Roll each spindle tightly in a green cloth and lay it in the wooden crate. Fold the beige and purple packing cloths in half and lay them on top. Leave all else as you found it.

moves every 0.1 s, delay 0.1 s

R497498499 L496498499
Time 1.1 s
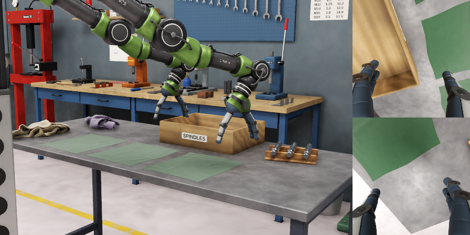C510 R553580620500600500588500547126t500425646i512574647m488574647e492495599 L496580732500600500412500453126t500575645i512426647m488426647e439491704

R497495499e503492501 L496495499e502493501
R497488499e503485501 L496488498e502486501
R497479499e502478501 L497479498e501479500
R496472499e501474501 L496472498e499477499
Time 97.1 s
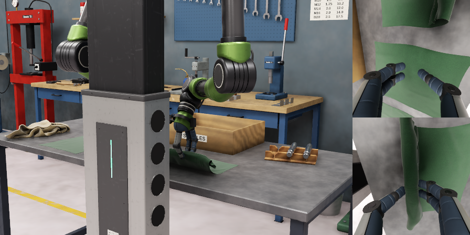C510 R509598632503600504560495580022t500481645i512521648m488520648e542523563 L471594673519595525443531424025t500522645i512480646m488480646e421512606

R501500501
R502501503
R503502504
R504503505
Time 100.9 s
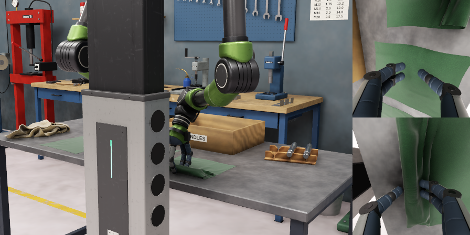C510 R504609625502600502560498580034t500474645i512525647m488525646e543523563 L471594673519595525443531424025t500522645i512480646m488480646e421512606

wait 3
R500496500 L501501496498501499500
R500492500 L503503491495501498500
R500486499 L505505485492502497500
R501483499500500501500 L507506480489502496500
R505483498500500503500 L509506475487503495500
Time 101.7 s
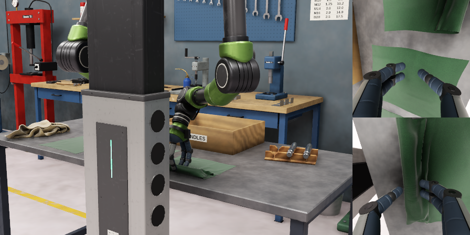C510 R504606625502600502560498580034t500474645i512525647m488525646e544523562 L472595670521596519442528423025t500522645i512480646m488480646e422512606

R510486498500500505500 L509506473485503494500
R510491498500500505500 L508504479489502495500
hold
hold
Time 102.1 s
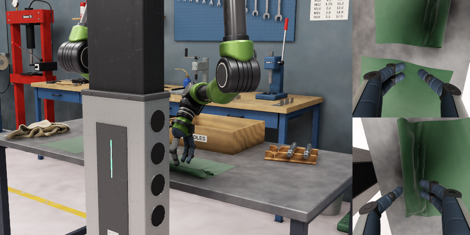C510 R506602624497600502560500580034t500474645i512525647m488525646e544522559 L475597662527596505442521421025t500522645i512480646m488480646e423513607

L500500499
hold
hold
R505500498500500504500t500505500i500495500m500496500 L504501490494501498500t500498500i500501500m500501500
R511501497501500507500 L508502480489502495500t500492498i500506499m500505499
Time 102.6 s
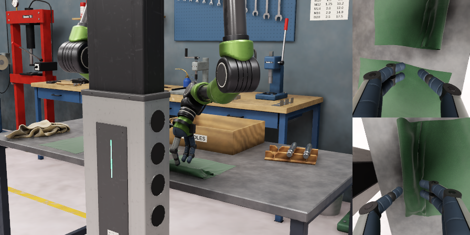C510 R507602624496600502560501580033t500474645i512525647m488525646e544522558 L475597662528596504442520421025t500522645i512480646m488480646e423513606

R515501495501500510500t500505500m500495500 L512501472484503492500t500497499i500502500m500502500
R515500494502500511500t500507498i500494499m500495499 L514500470483503491500t500491497i500507498m500507498
R513499493503500512500t500501500i500499500m500498500 L517500471484502494500t500503501i500498501m500498501
R511498492503501512500 L521501473486501497500
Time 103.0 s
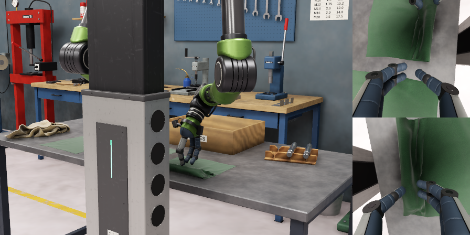C510 R511602623485599503560506580020t500481645i512519646m488519646e541522555 L479597653535593488441512420013t500515643i512484645m488484645e424513607

R509498492504501513500 L523502474487501501500
R508497492504502513500 L524502475488500504500t500503501
R507496492505502513500 L523503474489500506500
R506496493506502512500 L521504474489501508500
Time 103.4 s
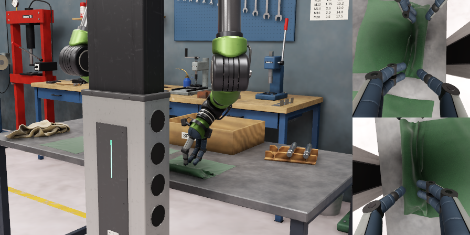C510 R513601621473596507559511580022t500480645i512519647m488519646e537520550 L485598645535591476440501420021t500520645i512481647m488481647e422515615

R504500494505502511500 L519508475490501508500
R502505495503502510500 L517512479491501507500
R501509497500501508500 L514513485493500505500
R501510498 L510511490495500503500
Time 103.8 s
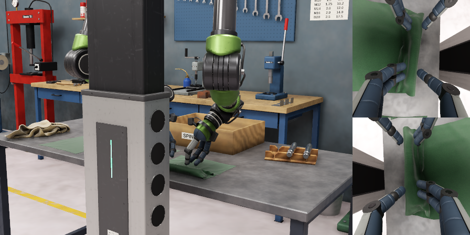C510 R514601618459590513560516579022t500480645i512519647m488519646e532519548 L492601636526590465440486421022t500520645i512481647m488481647e422519626

L506507494
R500504499499500501500
hold
R499500499
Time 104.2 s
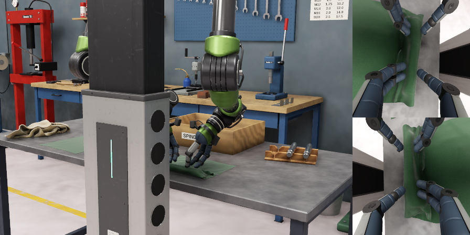C510 R515603618456589512559518579022t500480645i512519647m488519646e531520550 L495603634524589462441482422022t500520645i512481647m488481647e425520629

L500500500
hold
R500500500
R500501500 L500501500
R500502500 L500502500499500501500
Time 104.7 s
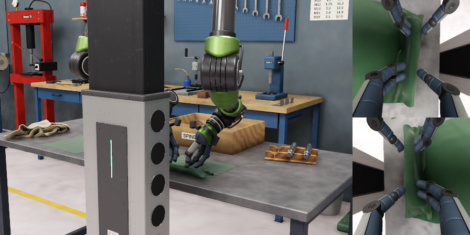C510 R515603618456589512559519579022t500480645i512519647m488519646e531520550 L495603634524589462441482421022t500520645i512481647m488481647e425520629

R500503500 L500503500
R499504500499500501500 L499504500499500501500
R499505500 L499505500499500501500
R499505500 L499505500499500501500
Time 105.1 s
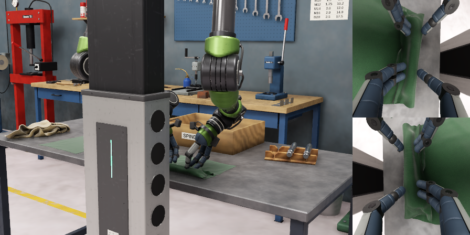C510 R514604618456589511559519578022t500480645i512519647m488519646e531520550 L495604634523589461441481422022t500520645i512481647m488481647e426520630

R500505500499500501500 L500505500498500501500
R500504500 L500504500
R500503500 L500503499
L500502499
